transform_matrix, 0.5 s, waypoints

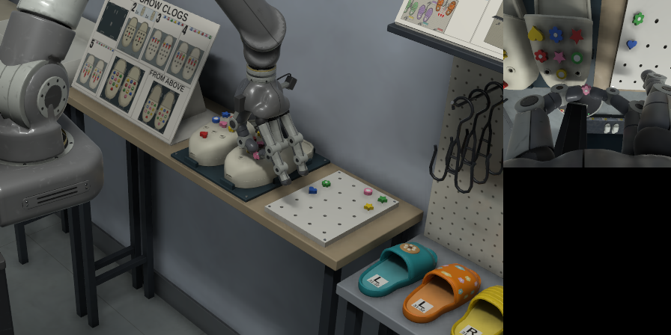R 548 11 79, 1 0 -100, 15 -99 1, 10, tips 0 -19 158, 30 101 173, 0 14 160, -30 111 168. Camera -350 -1234 941, 50 71 -50, 83 -56 4
matrix: 0.988 0.153 0.010 0.548 0.153 -0.988 -0.004 0.011 0.010 0.005 -1.000 0.079; gripper: 0.010; thumb: 0.000 -0.019 0.158; index: 0.030 0.101 0.173; middle: 0.000 0.014 0.160; ring: -0.030 0.111 0.168

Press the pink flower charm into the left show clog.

matrix: 0.990 0.144 0.003 0.533 0.144 -0.990 0.001 0.054 0.004 -0.001 -1.000 0.084; gripper: 0.000; thumb: 0.000 -0.017 0.156; middle: 0.000 0.011 0.158
